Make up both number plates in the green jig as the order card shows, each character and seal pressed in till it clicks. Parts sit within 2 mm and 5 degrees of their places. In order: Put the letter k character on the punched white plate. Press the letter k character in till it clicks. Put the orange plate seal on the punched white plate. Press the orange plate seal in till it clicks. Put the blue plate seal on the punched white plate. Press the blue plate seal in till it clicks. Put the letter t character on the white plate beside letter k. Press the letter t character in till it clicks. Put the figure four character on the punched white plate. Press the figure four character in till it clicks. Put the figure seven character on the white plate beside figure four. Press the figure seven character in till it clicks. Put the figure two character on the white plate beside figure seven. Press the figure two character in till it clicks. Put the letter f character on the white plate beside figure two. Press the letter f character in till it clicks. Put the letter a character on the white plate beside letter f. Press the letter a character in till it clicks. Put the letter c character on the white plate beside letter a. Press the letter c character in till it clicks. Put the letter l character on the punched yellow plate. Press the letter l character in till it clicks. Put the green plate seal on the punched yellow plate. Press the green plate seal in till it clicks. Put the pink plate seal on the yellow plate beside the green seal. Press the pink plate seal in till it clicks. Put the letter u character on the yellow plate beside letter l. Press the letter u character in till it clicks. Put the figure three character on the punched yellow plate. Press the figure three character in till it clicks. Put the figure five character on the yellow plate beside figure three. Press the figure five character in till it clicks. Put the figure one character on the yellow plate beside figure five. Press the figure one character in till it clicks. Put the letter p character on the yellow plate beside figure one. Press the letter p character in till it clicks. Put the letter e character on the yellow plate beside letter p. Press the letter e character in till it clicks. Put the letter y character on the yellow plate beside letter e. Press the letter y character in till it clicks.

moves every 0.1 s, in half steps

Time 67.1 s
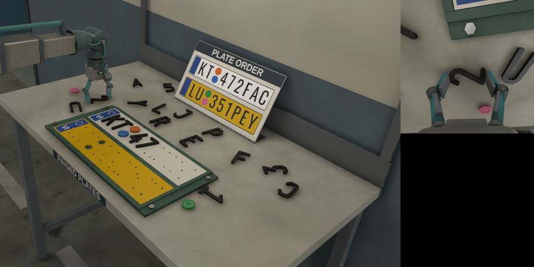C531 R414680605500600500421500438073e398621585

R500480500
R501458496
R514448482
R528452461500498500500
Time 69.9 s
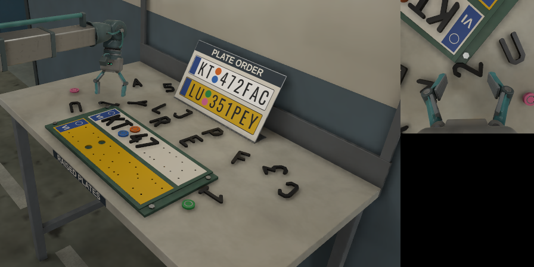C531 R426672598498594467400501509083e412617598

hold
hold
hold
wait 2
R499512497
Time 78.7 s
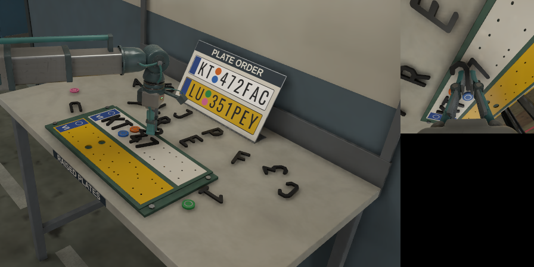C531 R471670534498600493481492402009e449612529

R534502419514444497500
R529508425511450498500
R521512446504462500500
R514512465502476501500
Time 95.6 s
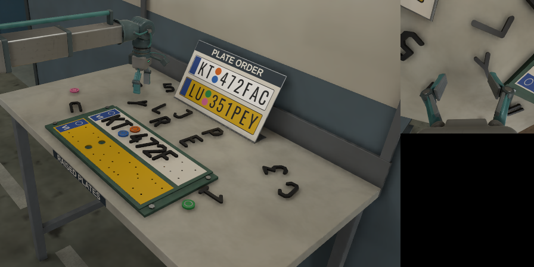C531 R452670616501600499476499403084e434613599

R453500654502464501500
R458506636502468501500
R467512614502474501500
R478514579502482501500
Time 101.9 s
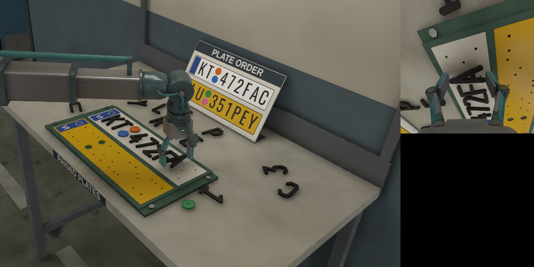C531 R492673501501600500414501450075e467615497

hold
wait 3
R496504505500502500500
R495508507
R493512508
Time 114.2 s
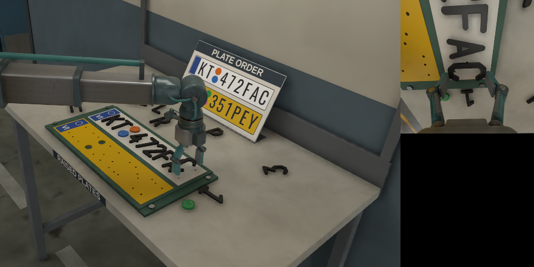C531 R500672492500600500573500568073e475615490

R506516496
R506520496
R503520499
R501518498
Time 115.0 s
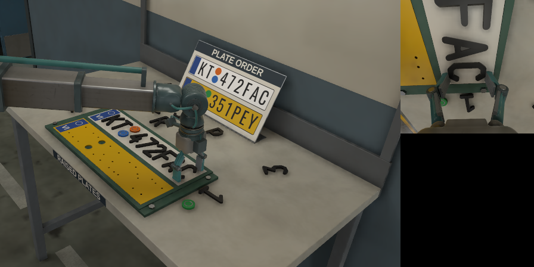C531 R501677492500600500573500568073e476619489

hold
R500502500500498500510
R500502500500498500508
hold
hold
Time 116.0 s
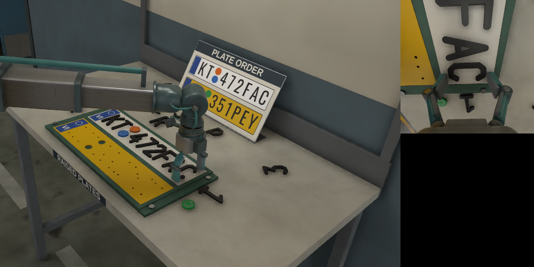C531 R501677492500600500573500569081e476619489

R492480510
R485488516
R485496516
hold
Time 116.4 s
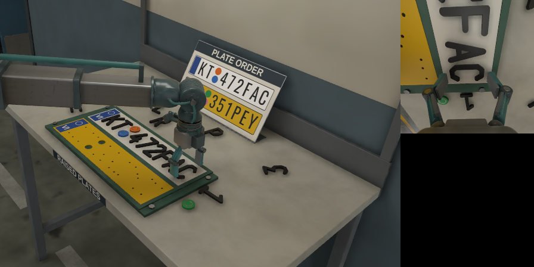C531 R499675494500600500573500569081e474617491

hold
R498500499500500500479
hold
hold
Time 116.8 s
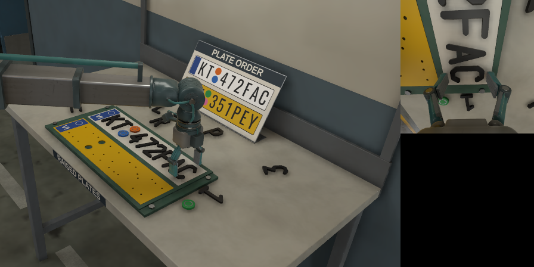C531 R499675494500600500573500569074e474617491

hold
hold
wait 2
R500506500
R500514500
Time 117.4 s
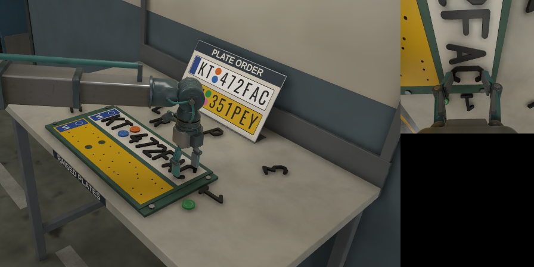C531 R499675494500600500573500569060e474617491

R502526501
R502536501
R502538501
hold
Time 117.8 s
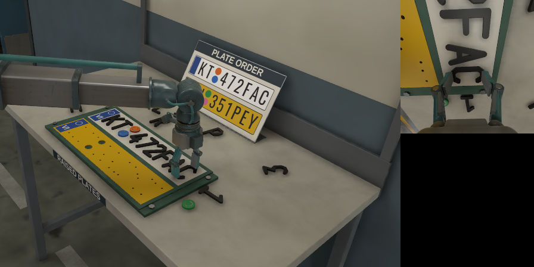C531 R499676494501600500573499569063e474618491

hold
R502510501
R500488504
R496476522499500502503
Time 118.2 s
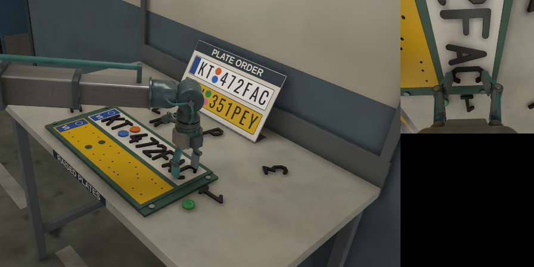C531 R499675494501600500573499569061e474617491

R488468547500498500522
R477470581
R470482611500496500500
R465490630500494500500
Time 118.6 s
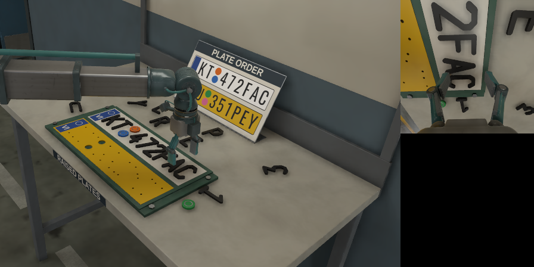C531 R496671505500600500572500570079e471613501

R460494641500494500500
R459498645500494500500
R460500647500492500500
R460502647500492500500
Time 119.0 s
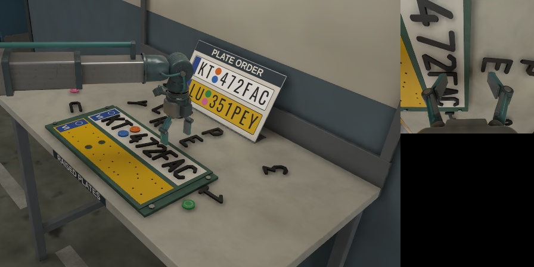C531 R490670526500600500570500572083e465613522

R460500647
R460500647502494501500
R460500647502494501500
R461500646502492501500
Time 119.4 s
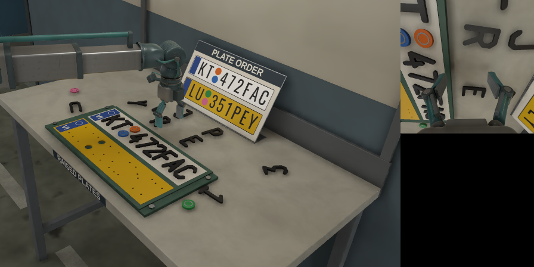C531 R483670555500600500566500575083e460613544

R458500647500492500500
R458500647500492500500
R460502643
R465508628502494501500
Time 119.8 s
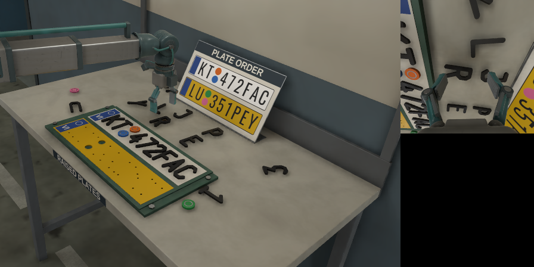C531 R476670580500600499563500578083e454613567

R472514605
R480514574502496501500
R486512546
R493508523
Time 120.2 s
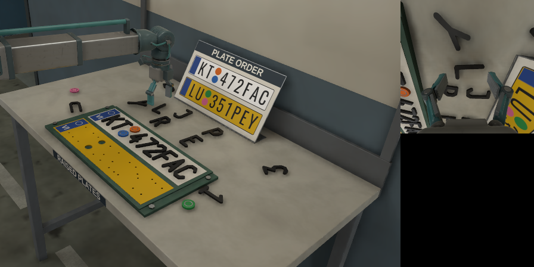C531 R472672595500600500561500579083e452615580

hold
hold
hold
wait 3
R500512500
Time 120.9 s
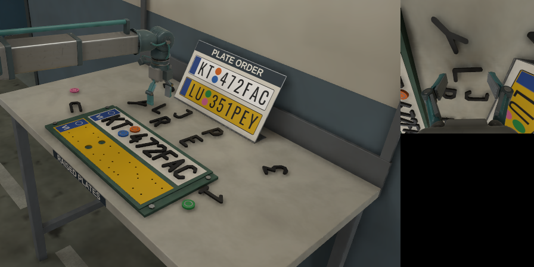C531 R471673596500600500561500579083e451615581

R503524499
R503532499
R503532499
R500528500
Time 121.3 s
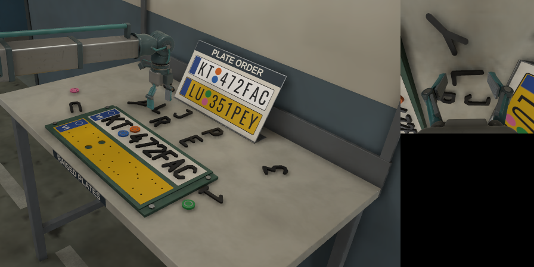C531 R472677596500600500561500579083e452619580

R500522500
R500514500
hold
hold
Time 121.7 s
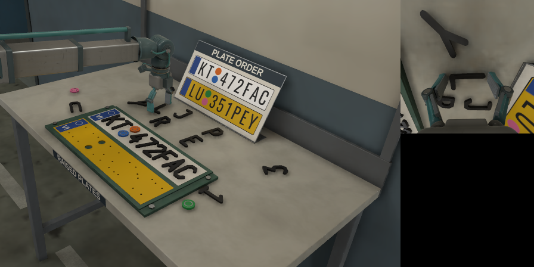C531 R472680596500600500561500579083e452622580

R500502500500500500460
R500500500500500500460
R500500500500500500460
R500500500500500500460
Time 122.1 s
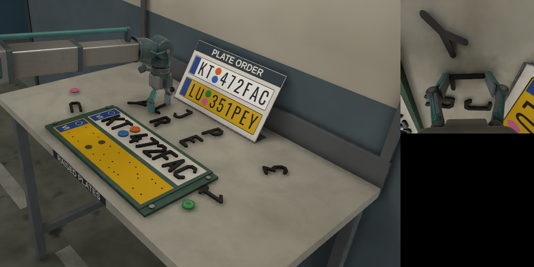C531 R472680596500600500561500579073e452622580

R500500500500500500490
R500500500500500500490
R500500500500500500490
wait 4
R500478500
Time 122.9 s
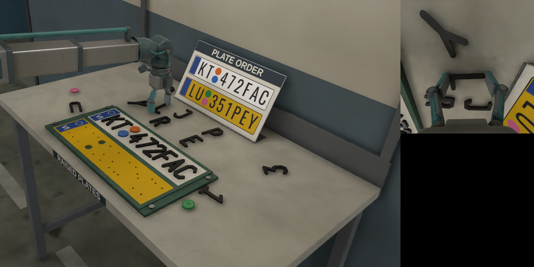C531 R472680596500600500561500579073e452622580

R497458497
R482448485500502500500
R463452468
R436464445500506500500
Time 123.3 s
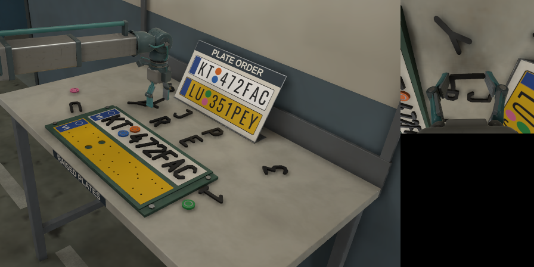C531 R469673593500600500562500579073e449615578

R413476426500506500500
R395486410500508500500
R388494403500508500500
R385498399500508500500
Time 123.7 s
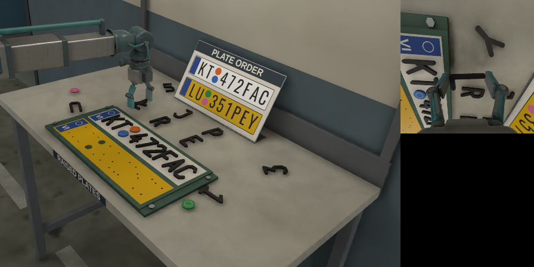C531 R453670580501600500565499576073e433613565

R383500399499510502500
R383500399499510502500
R383500399499508502500
R383500399498508499500
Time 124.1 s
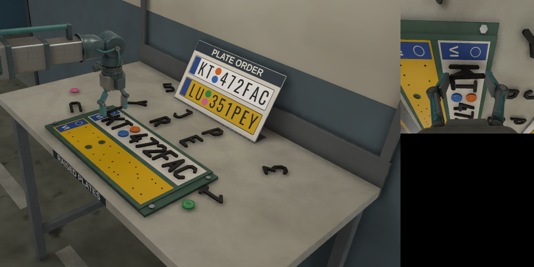C531 R436670565500600500569500573073e413612548

R385502399498508499500
R397510411500508500500
R417516427499506502500
R442520450499504502500
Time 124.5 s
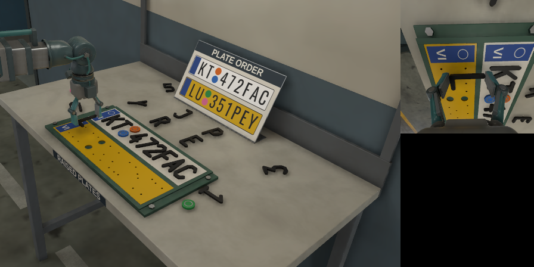C531 R415671547501600500572499569073e394613532

R465516469
R482510485
hold
hold
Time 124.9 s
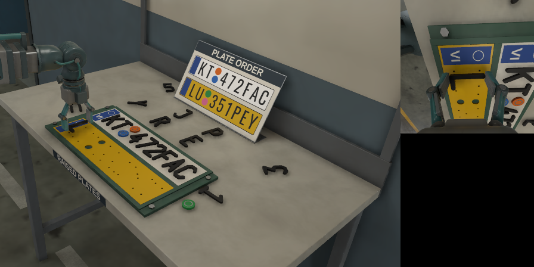C531 R410673543500600500573500569073e390615529

hold
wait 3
R498508499
R498516499
R498518499
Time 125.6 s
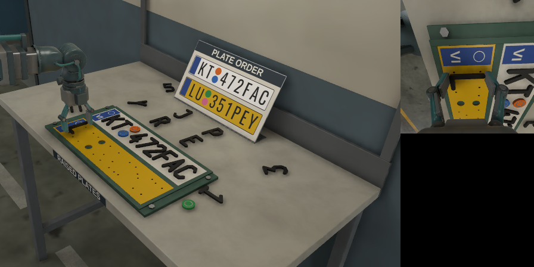C531 R410675543500600500573500569073e390616529

R500518500
R500516500
R500514500
hold
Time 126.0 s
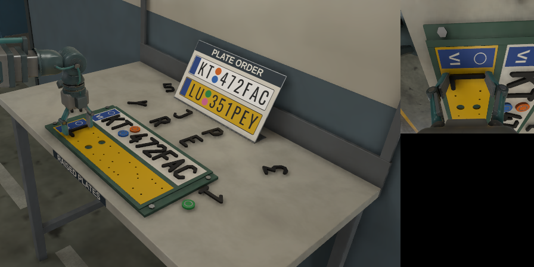C531 R410677543500600500573500569073e390618529

hold
hold
R500502500500500500510
R500502500500500500508
hold
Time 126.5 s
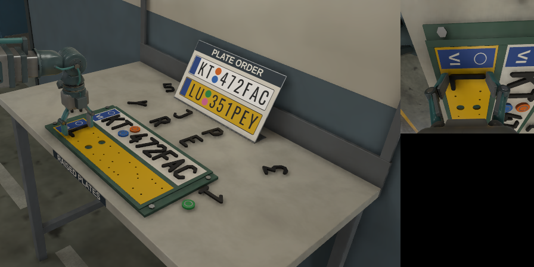C531 R410678543500600500573500569081e390618529

hold
R500494500
R500482500
R504478495500484500500
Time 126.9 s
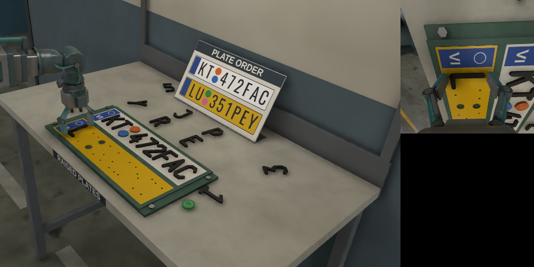C531 R410677543500600500573500569081e390618529

R511484487500454500500
R515492484500444500479
R511498489500458500500
hold
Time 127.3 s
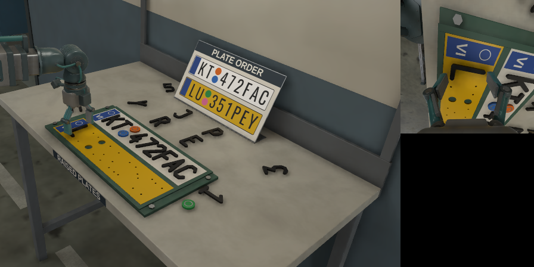C531 R412675541500600500552500585076e391616527

hold
hold
hold
R500504500
R500510500
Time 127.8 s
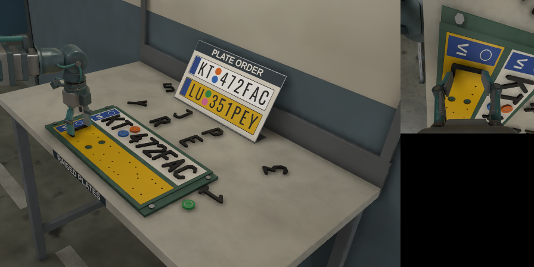C531 R412675541500600500551500586060e391616527

R500518500
R500528500
R500532500
hold
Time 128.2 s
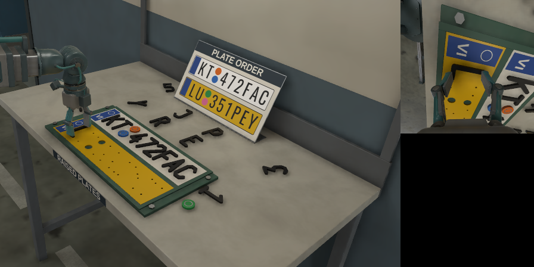C531 R412676540501600500551500586062e391617527

hold
hold
R502508501
R504488500499500502510
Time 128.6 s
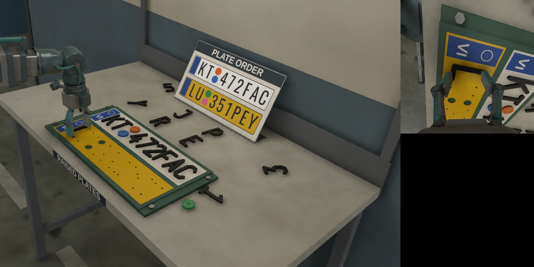C531 R412675540501600501551499586062e391617527

R518470486499500502504
R538458468500500500484
R562458445
R586470428
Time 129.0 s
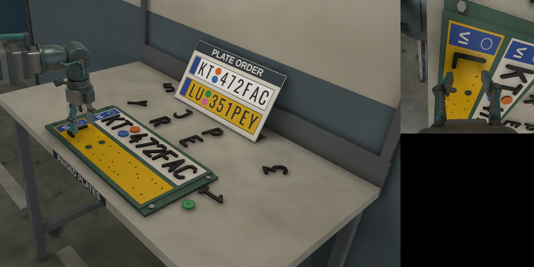C531 R417670536500600501551499586053e396613523

R602484413
R612492404498502499500
R614498399
R616500399
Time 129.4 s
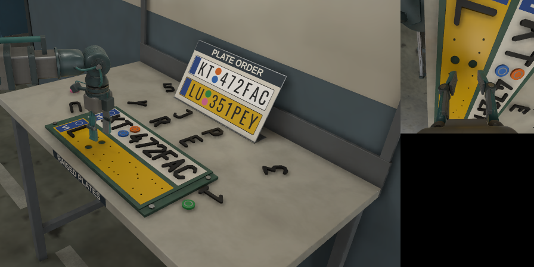C531 R435668521500600500552500586044e412611512

R616500399
R616500399
R616500399
R616500399
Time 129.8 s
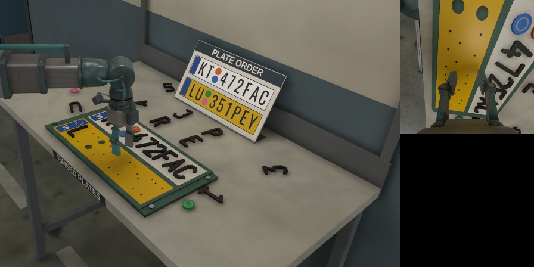C531 R455668503500600500552500586044e431611498

R616500399500502500500
R614500399
R614502399
R614500399
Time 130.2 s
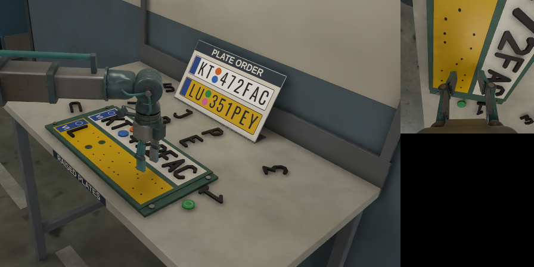C531 R475668486500600501553500585044e450611484

R616500399
R613500402
R600506412
R583512429498502499500
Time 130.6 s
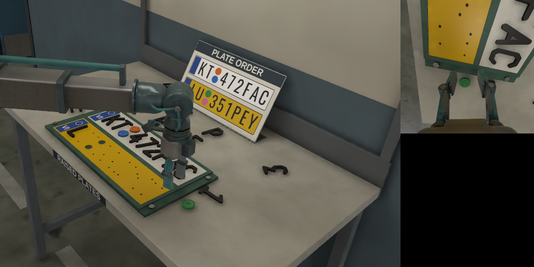C531 R494668469500600501552500585044e469611470

R558516450
R536512469
R517508483
hold
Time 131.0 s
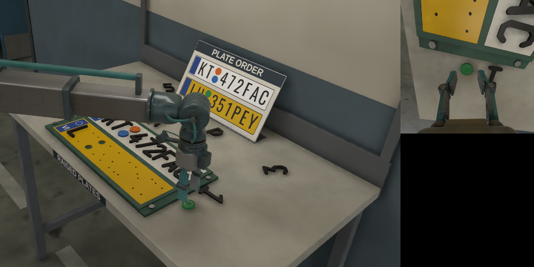C531 R502670462500600500553500585044e477613464

hold
hold
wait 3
R500512500
R500526500
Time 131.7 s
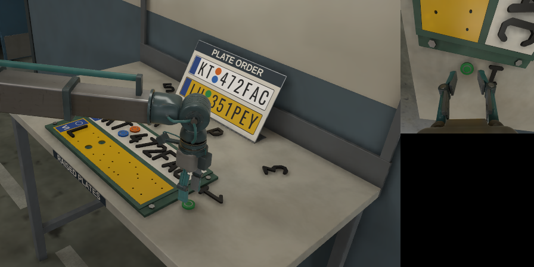C531 R502671462500600500553500585044e477613464

R500536500
R500536500
R500532500
R500524500
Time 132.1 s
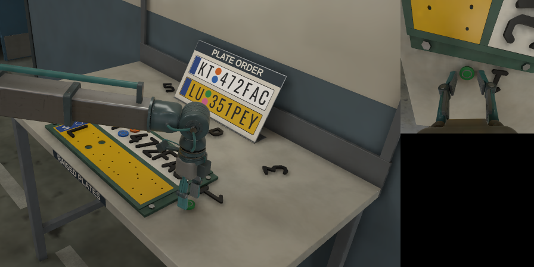C531 R502677462500600500553500585044e477618464

R500516500
hold
hold
hold
R500500500500498500460
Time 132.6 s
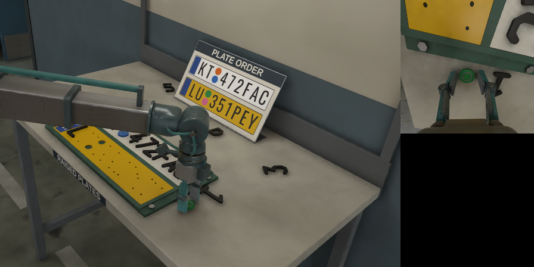C531 R502679462500600500553500585044e477620464

R500500500500498500460
R500500500500500500460
R500500500500500500460
R500500500500500500466
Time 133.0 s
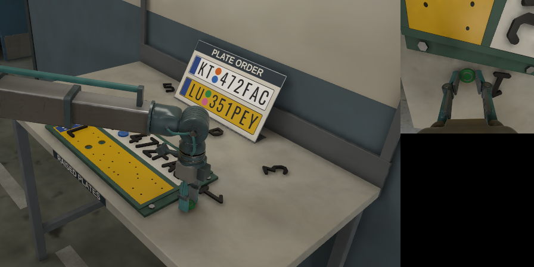C531 R502679462500600500553500585033e477620464

hold
hold
hold
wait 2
R500478500
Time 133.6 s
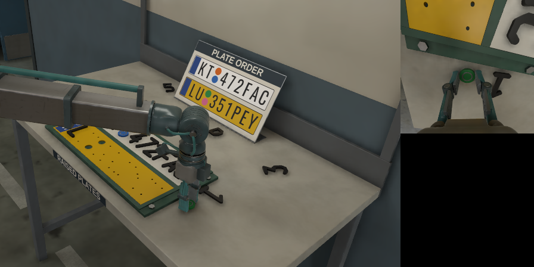C531 R502679462500600500553500585033e477620464

R497458501
R483448515
R464452533
R436464559
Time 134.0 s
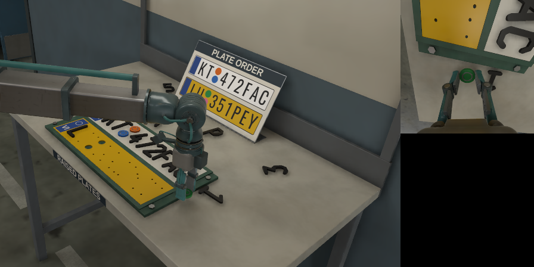C531 R499671465500600500553500585033e475614466

R413476580
R397486595
R389494603
R386498606
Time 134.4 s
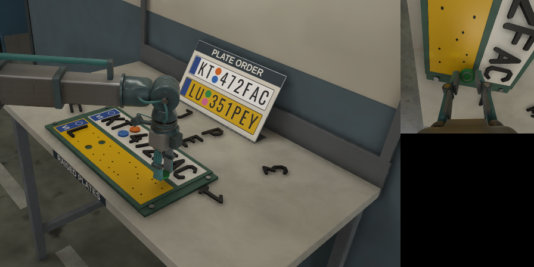C531 R484668479500600499553500585033e459611479

R386500606
R384500605
R386500606
R385500608
